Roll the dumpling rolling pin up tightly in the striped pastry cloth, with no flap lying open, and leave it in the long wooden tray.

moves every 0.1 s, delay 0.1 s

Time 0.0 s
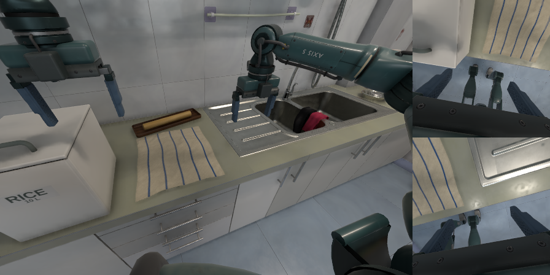C539 R533563361500600501595500530110e590521313 L438538317500600500595499530110e392496258

hold
R500498500 L500497500
R500491500e500491500 L500491500e500491500
R500482500e500482500 L500483500e500482500
R500476500e500478500 L500477500e500478500
R500475500e499478500 L500475500e501478500
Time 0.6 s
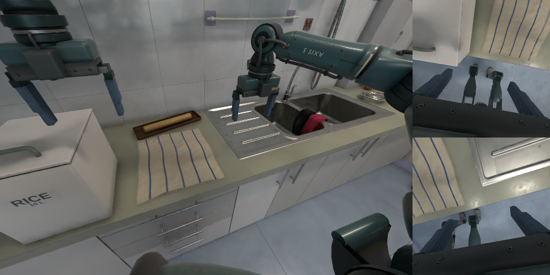C539 R533562361500600501595500530110e590521313 L438537317500600501595499530110e392496258

R500478500e500479500 L500477500e501479500
R500480500e500480500 L500479500e500480500
R500481500e500480500 L500481500e500480500
R500483500e500481500 L500484500e499481500
R500489500e501485500 L500489500e498485500
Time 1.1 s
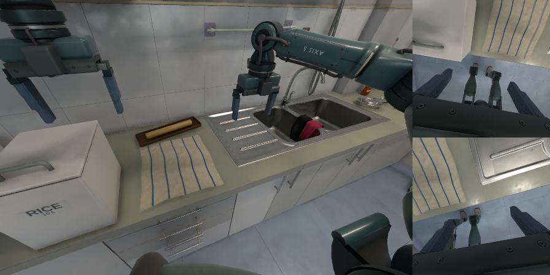C539 R533562361500600501595500530110e590521313 L438537317500600500595499530110e392495258

hold
hold
hold
hold
hold
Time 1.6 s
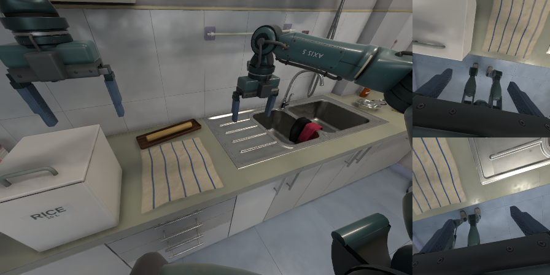C539 R533564361500600501595500530110e590521313 L438538317500600500595499530110e392496258

B501499503
B504496512
B508492525
B512487538
B516483550
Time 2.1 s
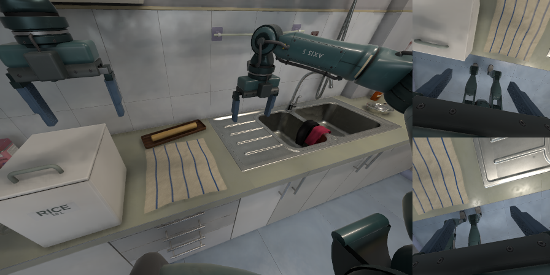C539 R533563361500600501595500530110e590521313 L438538317500600501595499530110e392496258

B520480560
B523478567
B524477571
B524476573
B524477571
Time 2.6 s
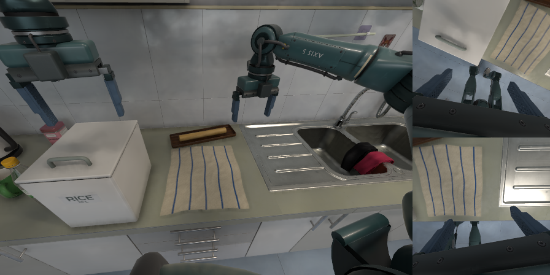C539 R533563361500600501595500530110e590521313 L438538317501600501595499530110e392496258

B523478568
B521480562
B517483553
B513486542
B509490529
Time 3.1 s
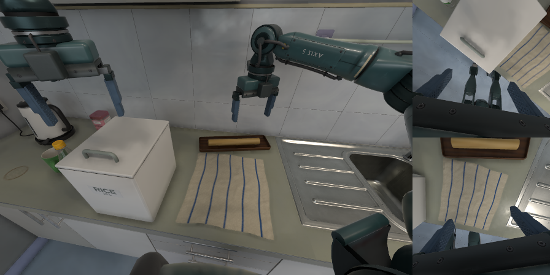C539 R533564361500600500595500530110e591521310 L438538317501600500595499530110e392496258

B505495515
hold
L500500499
hold
hold
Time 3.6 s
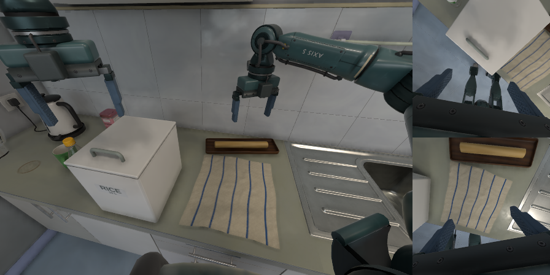C539 R533563361500600501595500530110e590521313 L438538317500600501595499530110e392496258

hold
hold
hold
R501506506501506501460
R502511512501513501460
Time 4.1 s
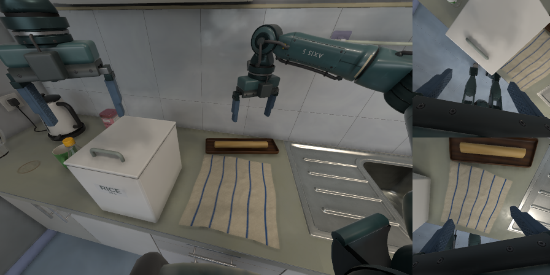C539 R533564362499600501596500527109e590522313 L438538317500600500595499530110e392496258

R503514515501516502460
R503515516501517502460
R504516516502518502460
R503516516502518502466
R503516516501518502500
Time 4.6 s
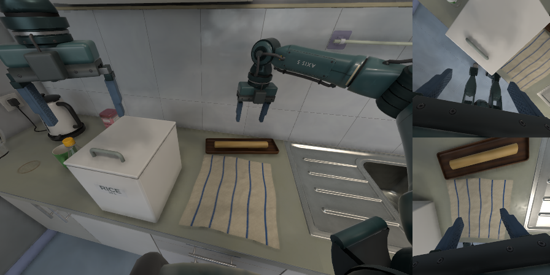C539 R535573370496600504600504494063e589525315 L438538317500600500595499530110e392496258

R503515517502517502500
R503516517502517502500
R504516516502518502500
R504516516502518502500
R503515517502517502500
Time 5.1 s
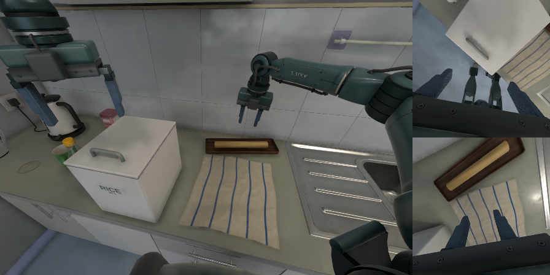C539 R536581379495600508593508464047e588528316 L438538317500600500595499530110e392496258

R503515517501517502500
R503515516501518502500
R504516516502518502500e493504505
R504516517502517502500e492502504
R504515517502517502500e492504504
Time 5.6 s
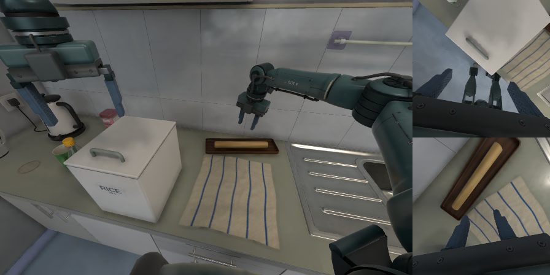C539 R538589388494599512575513436047e584531319 L438538317500600500595499530110e392496258

R503515516502518502500e492509505
R503516516502518502500e491509505
R504516516502518502500
R503516514502517502500
R503518512502517502500
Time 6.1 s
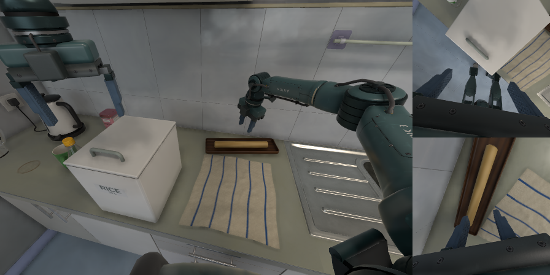C539 R540599398495598518546518413047e578536322 L438538317500600500595499530110e392496258

R502520510502518502500
R502521509501518502500
R501521508501517502500
R500521506502517502500
R500520505502516501500
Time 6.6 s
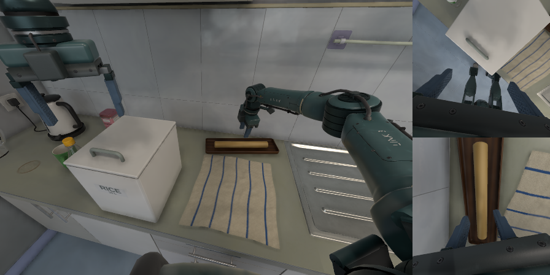C539 R541611402498598521514521403047e573542323 L438538317500600500595499530110e392496258

R500517504501514501500
R500510502501508501500
hold
R501499500500500500500
hold
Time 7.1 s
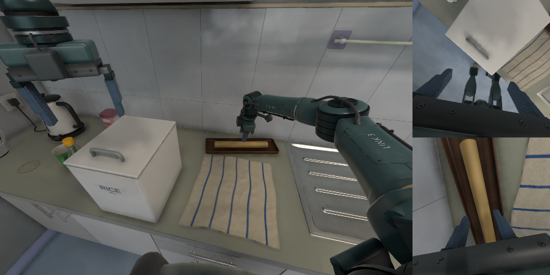C539 R541615403500597523501523403047e571544324 L438538317500600500595499530110e392496258

R499500500500500500500
hold
R500502500
R501510502
R501521505
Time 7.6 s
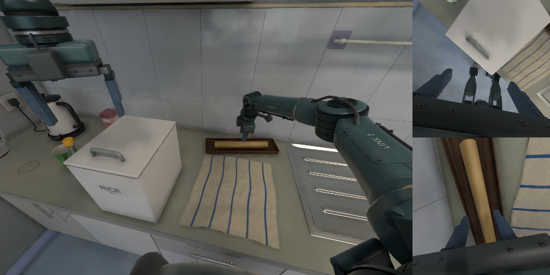C539 R541617404500597523500523403047e570545324 L438538317500600500595499530110e392496258

R501528506
R501531507
R501528507
R500522505
R500511503
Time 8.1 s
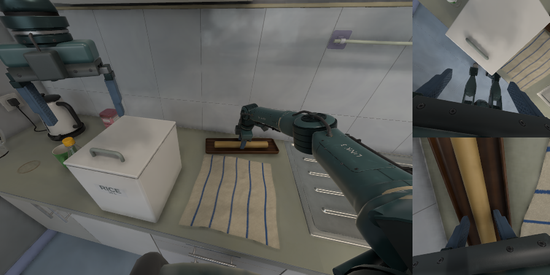C539 R542632407500598522500522402047e559556325 L438538317500600500595499530110e392496258

R500503501
hold
R500500500500500500475
hold
hold
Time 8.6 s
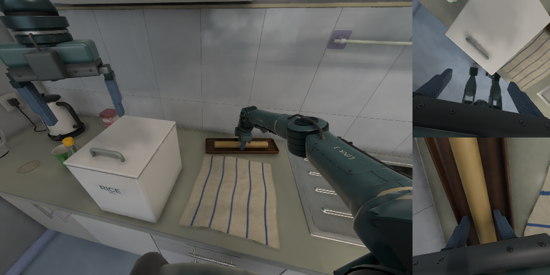C539 R542633407500597522500522403043e558557325 L438538317500600500595499530110e392496258

hold
hold
hold
hold
hold
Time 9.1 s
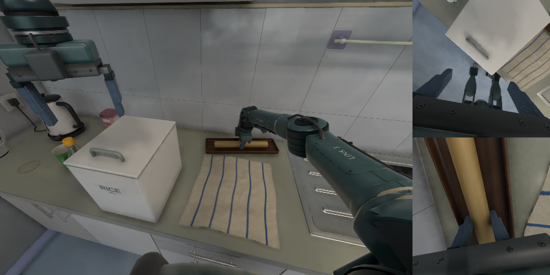C539 R542633407500597522500522403034e558557325 L438538317500600500595499530110e392496258

R499490497499501500500 L508504497500498500460
R498479492498502500500 L517508494500495500460
R497467484498503500500 L528513490500491500460
R494462474497504501500 L537517487500489500460
R490472462496504501500 L541520486500488500460e517492509
